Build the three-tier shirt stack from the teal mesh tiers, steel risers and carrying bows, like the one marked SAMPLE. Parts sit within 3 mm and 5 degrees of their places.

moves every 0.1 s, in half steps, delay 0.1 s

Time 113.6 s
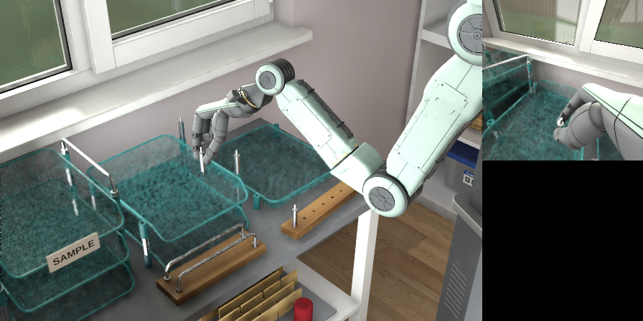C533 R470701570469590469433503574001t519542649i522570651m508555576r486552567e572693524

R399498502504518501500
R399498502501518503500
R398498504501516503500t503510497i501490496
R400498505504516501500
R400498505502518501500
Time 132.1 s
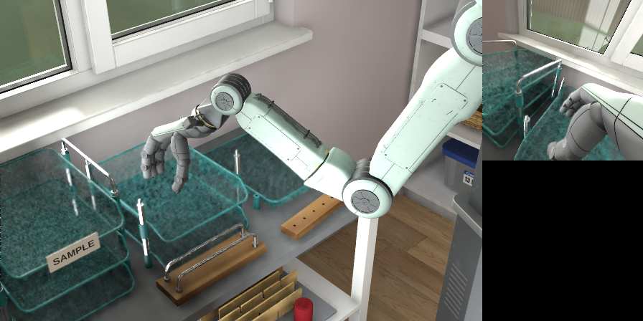C533 R453702550479594473422501562064t519516649i527598650m506601650r484601646e561690519

R529510547507466494500t500508500i500490500m500489500r500489500
R527510547507466494500t500508500i500490500m500489500r500489500
R529512547507466494500t500509500m500489500r500489500
R529512547506466496500t500503500i500493500m500495500r500494500
R528512549508464497500t500503500m500495500r500495500
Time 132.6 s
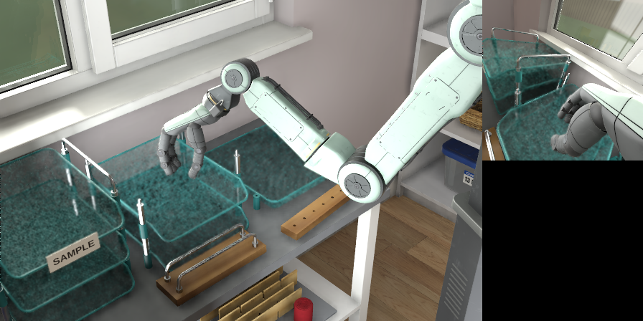C533 R462705563493596474405502533035t519530649i527584650m506583650r484584646e561688528

R530512550508464497500t500501499i500497499m500499499
R530510550508466497500t500506499i500496499m500497499
R529508547508466497500t500502500i501500500m500499500
R528508545508466497500t500501500i500499500
R528506545509466499500t500499500i500501500
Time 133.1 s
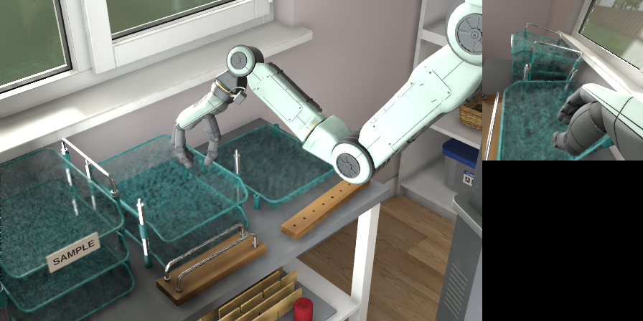C533 R471708577504598480400503499027t520533648i527579650m506580650r484580646e559683539

R526506544509464499500t500499500i500501500
R526504544509464499500
R527504542508466501500
R525502540508466501500
R525500540508466501500
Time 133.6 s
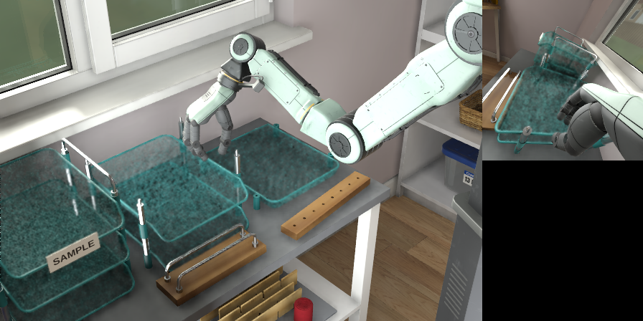C533 R478710589508599490406505466028t519533648i527579650m506580650r484580646e557677549

R525502540508464501500
R525508542507464503500
R523514541507466503500
R524538537507468503500
R523562535507470503500
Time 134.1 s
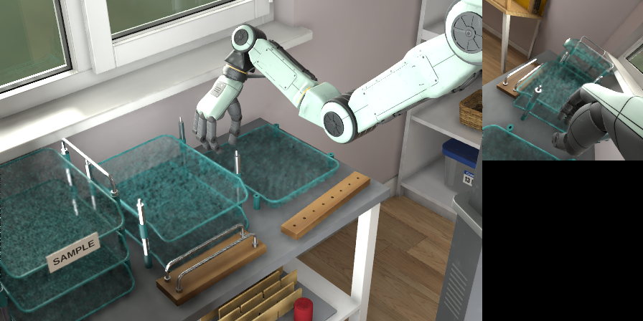C533 R485713601507600500423506437028t519533648i527579650m506580650r484580646e555670558

R516578525506476502500
R509582516504486501500
R504566506
R502540501
R500520500
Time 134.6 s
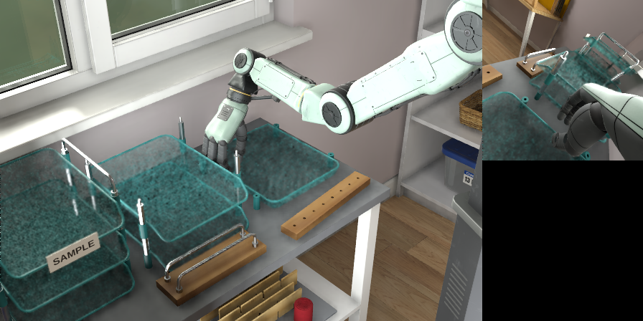C533 R488731606506600504433507426028t519533648i527579650m506580650r484580646e554667562

hold
R500500500
hold
R500500500
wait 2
R500510500499498502500t500502500i500497500m500497500r500495500
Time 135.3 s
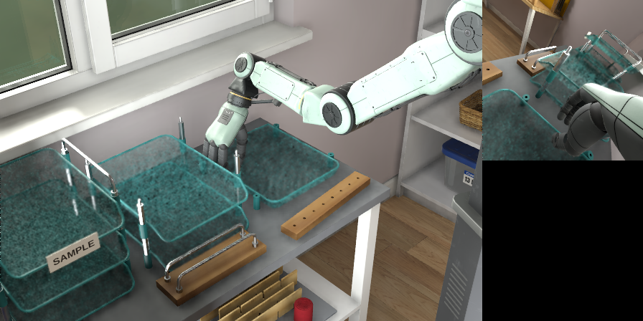C533 R488734606506600505433507426028t519533648i527579650m506580650r484580646e554667562

R500524500t500504500i500495500m500495500r500494500
R501540498i500495500r500494499
R501548498t500503500i500495500m500495500r500494499
R500542500t500503500i500495500m500495500r500494500
R497528501500500500500t500503500i500495500m500495500
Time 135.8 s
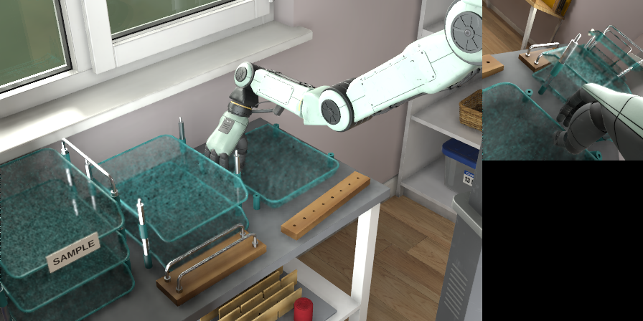C533 R489742606505600504434506426019t520536648i527574650m506575650r484573645e554666563

Rt500503500i500495500m500495500r500495500
R501502498t500503500i500495500m499495500r500495500
Rt500504500i500495500m499495500r500495500
Rt500499500i500494500m500495500r500496500
Rt500501500i500499500m501500500r500496500
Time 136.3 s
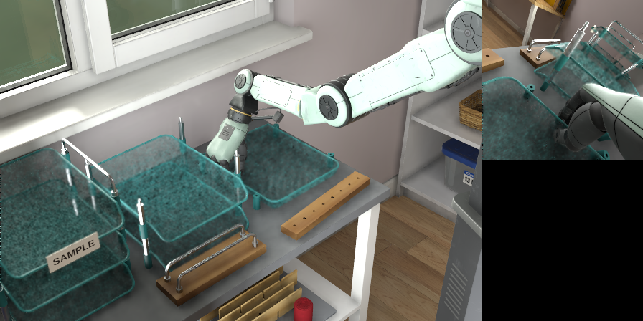C533 R488746606505600504434506426007t520540649i527566650m505566650r484565646e553664564

Rt500506498i500497498m500500499
Rt501515496i499493497m500497498r500500499
R500500500t502519494i499491496m500494497r500498500
Rt502516495i499490496m500495498
Ri500489496
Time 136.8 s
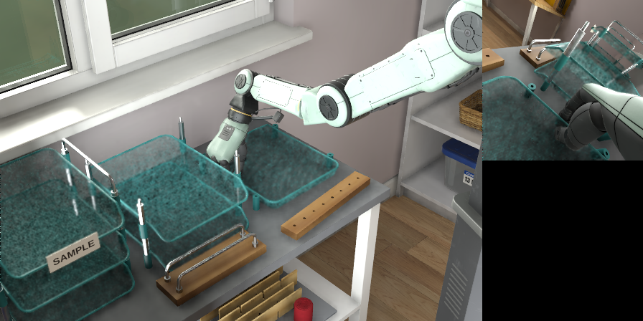C533 R488746606505600504433506426000t520545648i527563650m505562648r484561645e553664564

hold
Rt501514495r501496498
hold
R503500503503500497500
R505500504507500494500
R509500505510500491500r500498499
